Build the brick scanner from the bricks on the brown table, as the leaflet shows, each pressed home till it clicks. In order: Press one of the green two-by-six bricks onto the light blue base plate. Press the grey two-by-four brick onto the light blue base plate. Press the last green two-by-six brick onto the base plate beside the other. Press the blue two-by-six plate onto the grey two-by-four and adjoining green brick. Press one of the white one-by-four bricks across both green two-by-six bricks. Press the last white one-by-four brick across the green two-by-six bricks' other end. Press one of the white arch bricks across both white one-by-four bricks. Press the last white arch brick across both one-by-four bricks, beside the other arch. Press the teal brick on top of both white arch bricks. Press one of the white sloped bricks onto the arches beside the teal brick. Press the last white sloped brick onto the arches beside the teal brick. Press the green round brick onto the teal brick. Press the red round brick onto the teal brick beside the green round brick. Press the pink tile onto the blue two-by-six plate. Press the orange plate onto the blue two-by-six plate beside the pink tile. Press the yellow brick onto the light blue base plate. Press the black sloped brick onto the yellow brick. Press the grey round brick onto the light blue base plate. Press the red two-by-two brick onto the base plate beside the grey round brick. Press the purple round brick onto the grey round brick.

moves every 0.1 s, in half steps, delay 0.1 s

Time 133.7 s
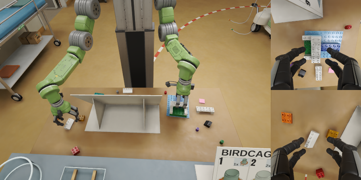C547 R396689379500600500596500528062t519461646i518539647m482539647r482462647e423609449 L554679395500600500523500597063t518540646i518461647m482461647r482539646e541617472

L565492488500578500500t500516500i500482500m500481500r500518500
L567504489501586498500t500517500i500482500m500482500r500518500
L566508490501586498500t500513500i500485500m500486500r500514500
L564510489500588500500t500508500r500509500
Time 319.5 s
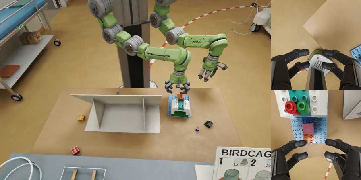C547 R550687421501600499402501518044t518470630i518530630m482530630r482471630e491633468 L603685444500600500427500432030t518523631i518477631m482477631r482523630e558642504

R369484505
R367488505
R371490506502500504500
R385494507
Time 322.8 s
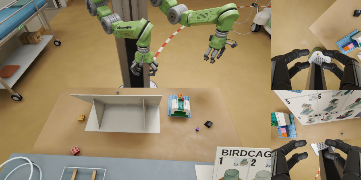C547 R505649422500600500402500518044t518470630i518530630m482530630r482471630e461604483 L603649444500600500427500432030t518523631i518477631m482477631r482523630e559606504

hold
R499498502
hold
B500501497
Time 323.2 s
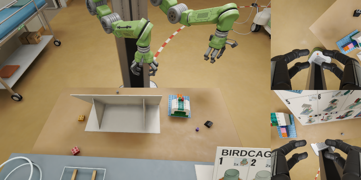C547 R505649422500600500402500518044t518470630i518530630m482530630r482471630e461604483 L603649444500600500427500432030t518523631i518477631m482477631r482523630e559606504

B505504486
B511507468
B518511450
L501502496500500500500 B522513439
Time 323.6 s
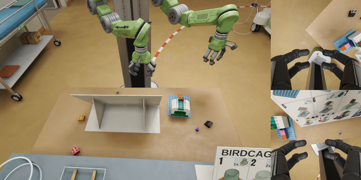C547 R500649420500600499403500524044t518470630i518530630m482530630r482471630e461604483 L600648436500600500423500436030t518523631i518477631m482477631r482523630e559606500

B525515435
B523514438
B520512446
B514508460
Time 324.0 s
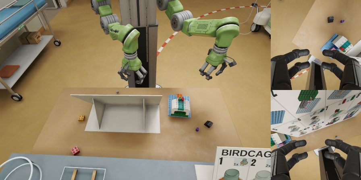C547 R488650409500600500409500541044t518470630i518530630m482530630r482471630e460604480 L588649408500600500413500451030t518523631i518477631m482477631r482523630e560606480

B507504479
hold
hold
hold
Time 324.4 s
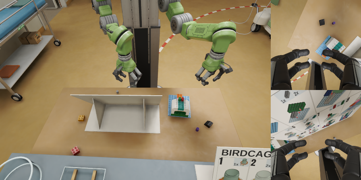C547 R483649408500600500411500546044t518470630i518530630m482530630r482471630e459604480 L583649401500600500410500456030t518523631i518477631m482477631r482523630e558606472

hold
hold
hold
hold
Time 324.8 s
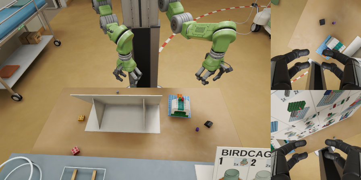C547 R483649408500600500411500546044t518470630i518530630m482530630r482471630e459604480 L583649401500600500410500456030t518523631i518477631m482477631r482523630e558606472

hold
hold
L498498503
Rt500499501i500500501m500501501r500499501 L499498502
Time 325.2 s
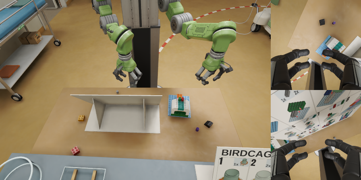C547 R483649409500600500411500546044t518470630i518530630m482530630r482471630e459604480 L583648402500600500410500456030t518523631i518477631m482477631r482523630e558606472

Rt500493507i500507507m500507507r500492507
Rt500479515i500522515m500522515r500478515
Rt500469515i500533515m500532515r500467515
Rt500470508i500534508m500534508r500466508
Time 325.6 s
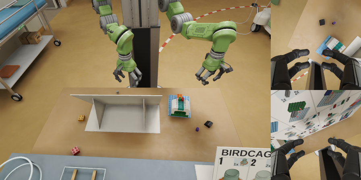C547 R483649408500600500411500546075t518455643i518546643m482546642r482454642e459604480 L583649401500600500410500456030t518523631i518477631m482477631r482523630e558606472

Rt500479502
Rt500488499i500510499m500510499r500490499
hold
hold
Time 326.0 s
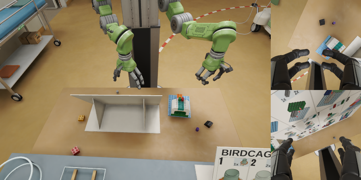C547 R483649409500600500411500546126t518427647i518574647m482573647r482426647e459604480 L583648402500600500410500456030t518523631i518477631m482477631r482523630e558606472

R521504506500504500500t501506500i500496500m500496500r500504500 L516504500
R545508507500510500500t501512500i500490500m500490500r500510500 L536510500
R573512511500524500500t500512500i500488500m500488500r500512500 L555514497500498500500
R589514513500542500500t500509500i500489500m500489500r500511500 L569518496
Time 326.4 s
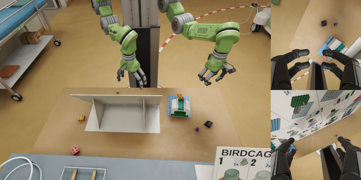C547 R489650409499600500414500551115t519436647i518566647m482566647r482434647e460605479 L588650401500600500410500456030t518523631i518477631m482477631r482523630e560606471

R602518516500564500500t500506500i500489500m500489500r500511500 L582522493
R605518516498578499500t500504500i500489500m500489500r500511500 L583524494498498499500
R605522518498586499500t500504500i500489500m500489500r500511500 L574524497
R588526518500588497500t500506500i500490500m500490500r500510500 L560522498498498499500
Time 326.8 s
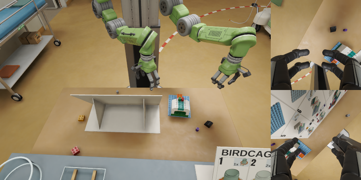C547 R511655412499600500447499584093t519444647i518552647m482552647r482448647e468608476 L605655400500600500411500454030t518523631i518477631m482477631r482523630e566606466

R513522513500590497500t500508500i500496500m500495500r500504500 L538520500
R434516504500590497500t500508500i500496500m500496500r500504500 L518516499
R389510499498590499500t500498500i500497500m500497500r500503500 L503508502
R381508496498588499500t500502500i500489499m500489499r500511499
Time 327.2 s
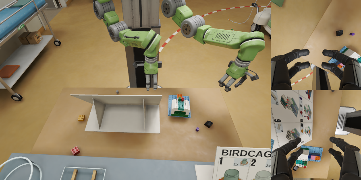C547 R510659414500600500508500600077t519453647i518545647m482545647r482455647e470614476 L612660399499600500411499454030t518523631i518477631m482477631r482523630e571607464

R381506496500588500500i500499500m500499500r500501500
R387506495502588501500t500505499m500502500
R387506495502588501500
R387506495502588501500t500502500
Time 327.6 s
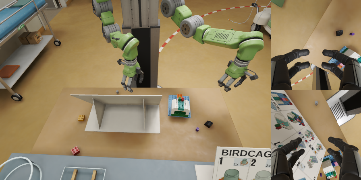C547 R486660413501600500566499575072t519455647i518542647m482542647r482458647e460618481 L612660399500600500411500454030t518523631i518477631m482477631r482523630e571607464

R384506496500588503500
R383506497500586503500m500501500
R378504496499578502500
R373504497499564502500
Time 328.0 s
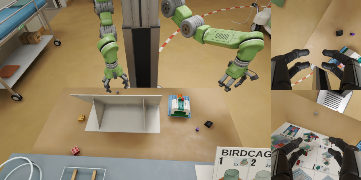C547 R462662411501600500597499523072t519456647i518543647m482543647r482457647e454621484 L612660399500600500411500454030t518523631i518477631m482477631r482523630e571607464

R370504497500538503500
R369504499500516503500 L499500502
R368502501
R368502501
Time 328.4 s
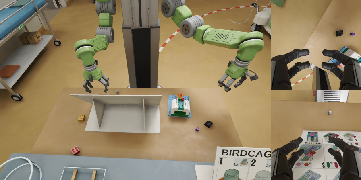C547 R436663410500600500600500498072t519456647i518543647m482544647r482457647e449622484 L612660399500600500411500454030t518523631i518477631m482477631r482523630e571607464

R369502499
R370508495
R378524481
R390540462
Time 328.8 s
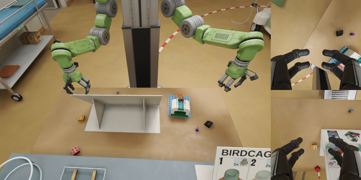C547 R409664409501600500600499498072t519456647i518543647m482544647r482457647e441620478 L612660399500600500411500454030t518523631i518477631m482477631r482523630e571607464

R418562439
R449576422
R484582414
R512576416
